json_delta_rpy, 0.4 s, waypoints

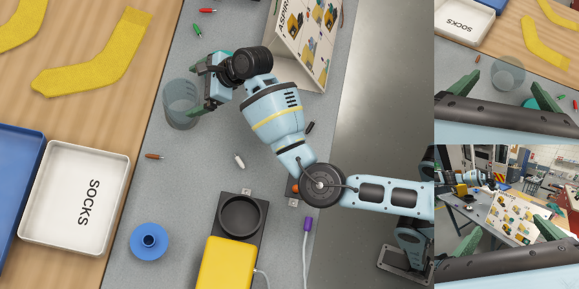R 308 -340 374, 72 63 -29, 69 -61 39, 110. L 755 210 155, 61 25 -75, 38 -92 0, 110. Base. Camera 381 831 1638, 16 -33 -93, -90 -43 -1

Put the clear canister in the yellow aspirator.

{"left": {"position": {"x": 36.3, "y": 11.1, "z": -59.2}, "rotation": {"roll": -0.5, "pitch": -0.3, "yaw": 0.0}}, "base": {"forward": -0.2, "left": -0.2, "turn_left": 0.0}}
